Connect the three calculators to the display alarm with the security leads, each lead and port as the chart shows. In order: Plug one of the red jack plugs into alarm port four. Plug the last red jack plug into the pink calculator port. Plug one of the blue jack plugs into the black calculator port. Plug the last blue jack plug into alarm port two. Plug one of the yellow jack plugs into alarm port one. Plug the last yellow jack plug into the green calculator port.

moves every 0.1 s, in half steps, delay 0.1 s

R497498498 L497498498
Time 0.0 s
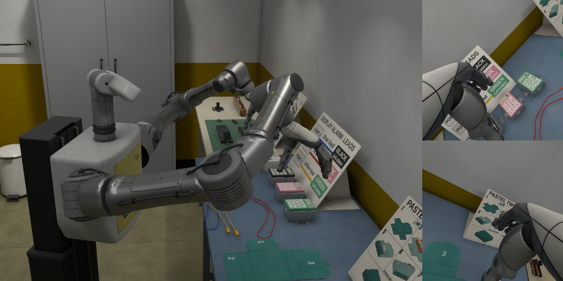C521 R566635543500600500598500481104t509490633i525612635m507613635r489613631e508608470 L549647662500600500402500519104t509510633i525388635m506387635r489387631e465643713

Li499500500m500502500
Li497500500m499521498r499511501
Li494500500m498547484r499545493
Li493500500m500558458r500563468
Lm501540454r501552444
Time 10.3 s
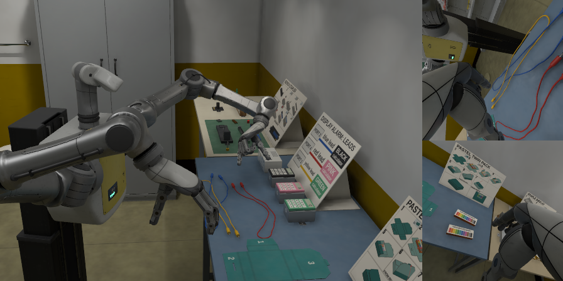C521 R487628462500600500599500485104t509490633i525612635m506613635r489613631e382602443 L543683672518584449596496528073t509510633i517389635m507453580r489457572e479618720

L477488556537512513500e513472482
L480486551533510511500e511480486
L484486544527508510500e508480486
L487488537523504509500e507482488
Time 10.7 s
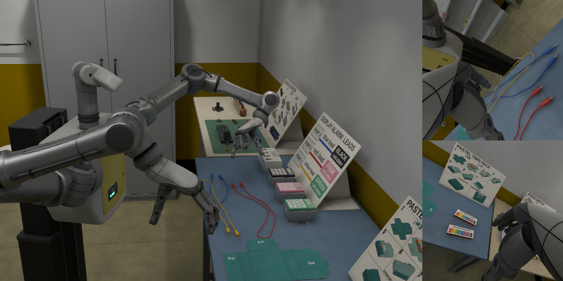C521 R487628462500600500599500485104t509490633i525612635m506613635r489613631e382602443 L538681682509594466598498521073t509510633i517389635m507453580r489457572e480614718

L490488527517502506500e506486490
L492492516511502505500
hold
L499496502
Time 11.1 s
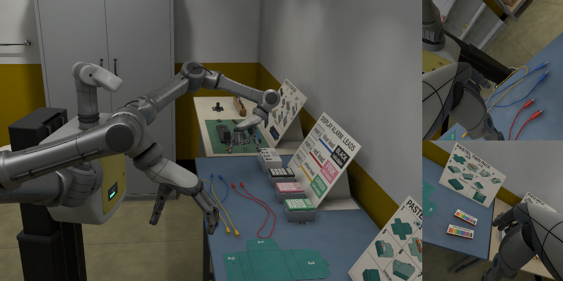C521 R487628462500600500599500485104t509490633i525612635m506613635r489613631e382602443 L536680688504597475598500519073t509510633i517389635m507453580r489457572e481611717

hold
L498498499501500498500
Lt500498501i499500500
L497510501t501494501i500504501
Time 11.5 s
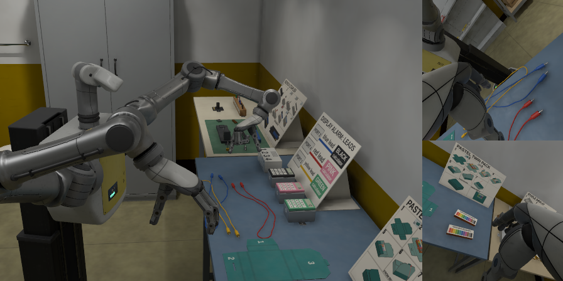C521 R487628462500600500599500485104t509490633i525612635m506613635r489613631e382602443 L537680688505597476598500519073t509510633i517389635m507453580r489457572e481611717

L497526501t502491501i500507501
L496548502t502490500i500510500
L497566505t501493500i500510499
L496572510i500510498
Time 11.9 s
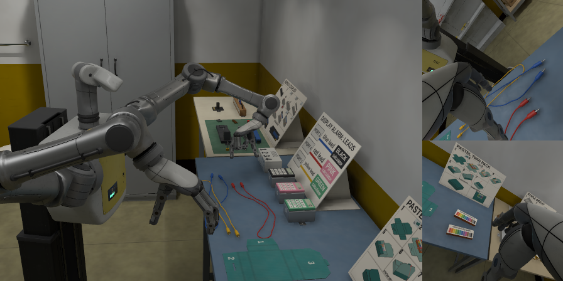C521 R487628462500600500599500485104t509490633i525612635m506613635r489613631e382602443 L537689688505597476598500519054t511498635i516401635m507453580r489457572e482614717

L494568513t501498499i500509495
L495566509t501494499i500509492
L497570498t502491496i500509490e520524491
L499562490501500498500t502490492i500510493
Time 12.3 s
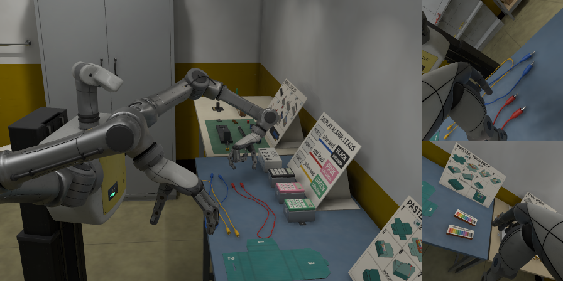C521 R487628462500600500599500485104t509490633i525612635m506613635r489613631e382602443 L536702690504597476598500519044t511494634i517413628m507453580r489457572e484619717

L500548488t503490490i501510497
L500528493t502491492i501510499
Lt502490496i501507500
L497500501t501492498i500505500
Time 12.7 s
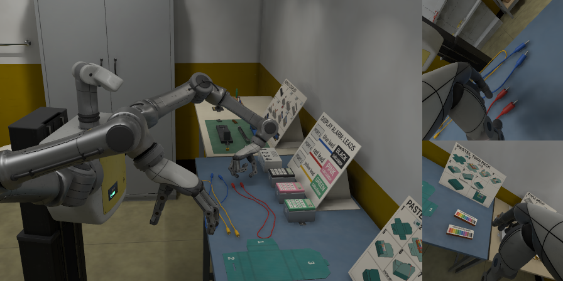C521 R487628462500600500599500485104t509490633i525612635m506613635r489613631e382602443 L536711688505597476598500519023t515479623i518427623m507453580r489457572e487622715

Lt501494499i500504500
Lt501495500
Lt500497500
L498498499t500496500
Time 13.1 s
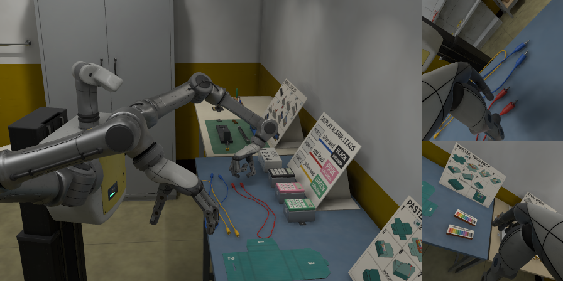C521 R487628462500600500599500485104t509490633i525612635m506613635r489613631e382602443 L536711688505597476598500519014t516472622i518430624m507453580r489457572e487622715

L497496501t501496500i500501500
Lt500500501
Lt500496499i501506498m500500499r500500498
Lt500499500i500501500m500500501r501500500
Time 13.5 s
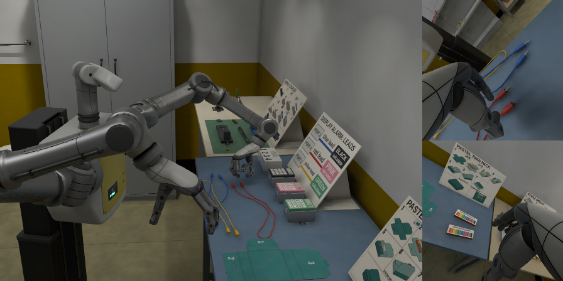C521 R487628462500600500599500485104t509490633i525612635m506613635r489613631e382602443 L536711688505597476598500519011t516470622i518432623m507453580r489457571e487622716

L498498499t500496499i500503499m500500501r501500500
L498502499t500499501i500498501m500500501r500500501
L500518496
L501536494
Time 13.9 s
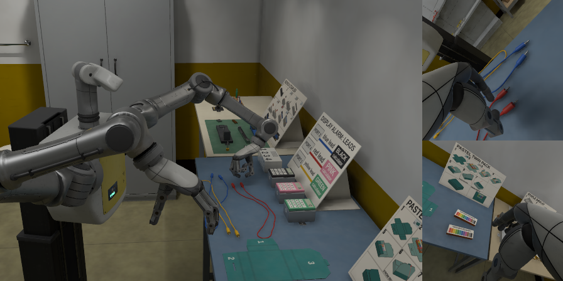C521 R487628462500600500599500485104t509490633i525612635m506613635r489613631e382602443 L536712688505597476598500519008t517467622i518432623m507453580r489457571e488623715

L501542494
L501538494
L500530496
L499522497
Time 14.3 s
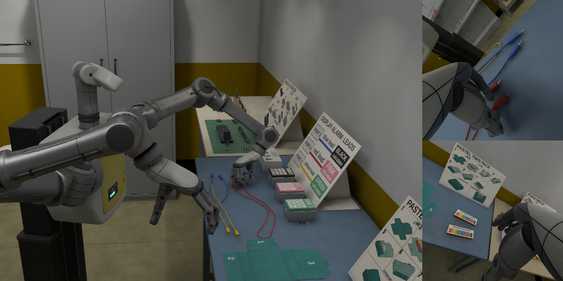C521 R487628462500600500599500485104t509490633i525612635m506613635r489613631e382602443 L537721686505597476598500519008t517467623i519431624m507453580r489457572e490628714

hold
hold
L500506500t500501500i499499501
hold
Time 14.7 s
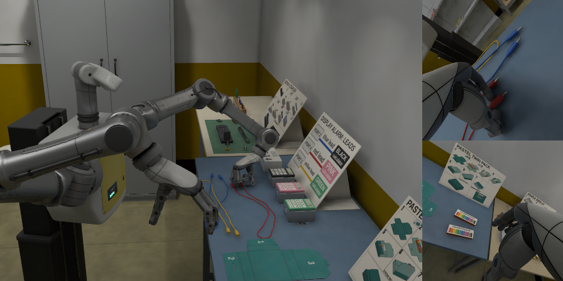C521 R487628462500600500599500485104t509490633i525612635m506613635r489613631e382602443 L537721686505597476598500519008t517467622i518432623m507453580r489457572e491628713

hold
hold
Lt500499500i500500501
Lt501496500i500503501
hold
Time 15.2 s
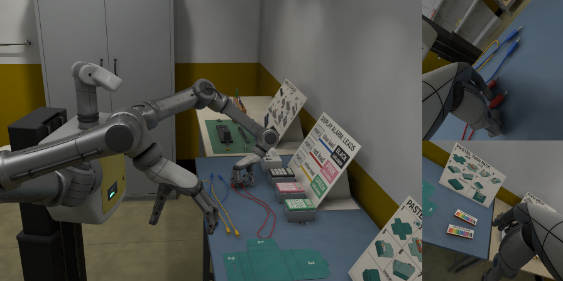C521 R487628462500600500599500485104t509490633i525612635m506613635r489613631e382602443 L537721686505597476598500519008t517467622i518432623m507453580r489457572e491628713

Lt500496500i500503501
Lt500496500i500503501
Lt500496500i500504501
Lt500496500
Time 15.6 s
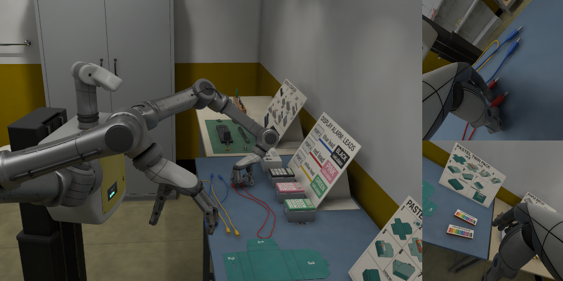C521 R487628462500600500599500485104t509490633i525612635m506613635r489613631e382602443 L537721686505597476598500519000t518461622i519435623m507453580r489457572e491628713

Lt500499500i500499501
L499506502t501490496i502509496m500500498r500500498
Lt502481491i504518490m500500496r500500497
Lt503475487i505524485r500500497
